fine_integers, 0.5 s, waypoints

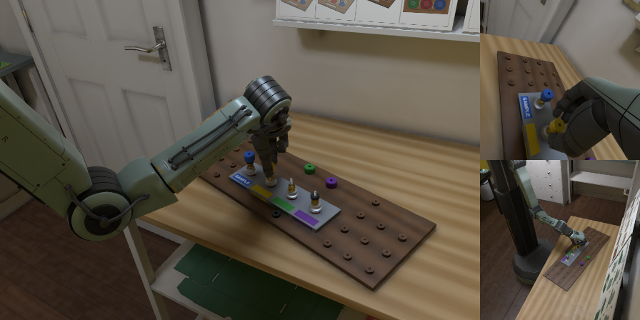R 620 31 889, 1 -1 -100, 64 77 0, 29, tips 20 32 148, 31 80 150, 8 80 150, -14 49 79. Base. Camera 142 -632 1473, 43 70 -57, 80 -58 -12
62046,3073,88880,10695,29445,-59,2900,1965,3224,14838,3111,8028,14964,778,8042,14989,-1359,4864,7927,0,0,0

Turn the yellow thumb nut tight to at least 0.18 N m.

62138,3017,88901,-1991,31386,-8,2947,1983,3237,14838,3109,8034,14962,776,8048,14986,-1358,4868,7910,-6,0,0
